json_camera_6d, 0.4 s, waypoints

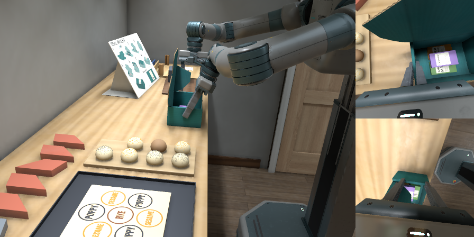R 60 -136 1393, -7 98 17, 100 8 -5, 71. L 34 -19 1210, -45 81 36, 8 -36 93, 9. Base. Camera 489, 5 -93 -37
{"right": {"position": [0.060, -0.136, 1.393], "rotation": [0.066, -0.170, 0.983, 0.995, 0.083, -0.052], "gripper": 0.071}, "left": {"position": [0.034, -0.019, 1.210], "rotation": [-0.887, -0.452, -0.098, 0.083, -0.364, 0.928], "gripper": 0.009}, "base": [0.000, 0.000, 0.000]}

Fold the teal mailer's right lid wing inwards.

{"right": {"position": [0.059, -0.120, 1.397], "rotation": [0.063, -0.168, 0.984, 0.996, 0.079, -0.050], "gripper": 0.071}, "left": {"position": [0.033, -0.005, 1.214], "rotation": [-0.888, -0.448, -0.100, 0.080, -0.365, 0.928], "gripper": 0.000}, "base": [0.000, 0.000, 0.000]}
